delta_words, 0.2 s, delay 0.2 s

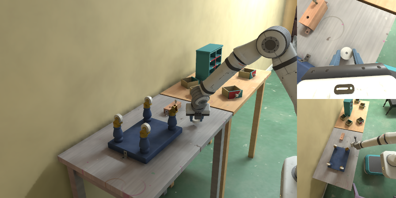R 215 672 1199, 4 84 55, 100 1 -8, 38. Camera 710, -2 42 91, 100 4 0

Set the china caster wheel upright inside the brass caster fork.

R left 10 up 37 near 9 tipnear 16 cw 5 tipleft 6 close 38
